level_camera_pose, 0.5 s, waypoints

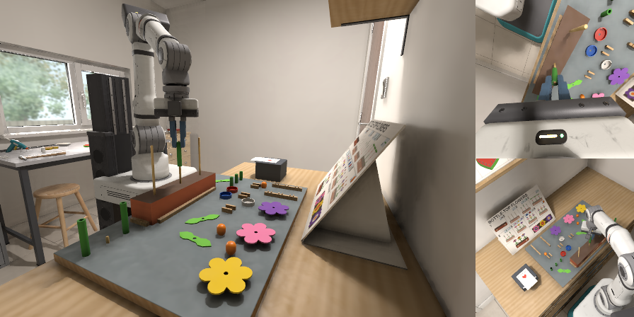R -165 89 608, 0 100 0, 100 0 9, 11. Camera 281, 0 21 98, 100 -2 0
R459522402500600500600500509011

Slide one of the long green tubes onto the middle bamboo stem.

R459535402500600500600500509006
